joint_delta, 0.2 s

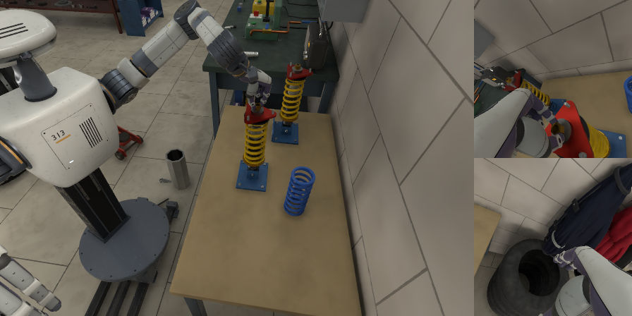R joints 129 51 -84 84 -89 97 -147, 546 -302 494, 0 0 -100, 100 0 0, 96, tips 15 -12 123, 21 106 124, 4 106 125, -13 107 122, -28 104 102. L joints 142 50 -124 99 85 -101 97, 538 371 354, 0 0 -100, -46 -89 0, 5, tips 15 -32 124, 15 -60 126, 7 -44 71, -10 -40 62, -21 -40 56. Torso joints 543. Base. Camera 838 -258 840, -35 59 -73, 86 52 0

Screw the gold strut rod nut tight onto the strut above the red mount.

R501500500500500501499500 L512594533553478620238495t502478492i505525489m500500498r500500498l500500498
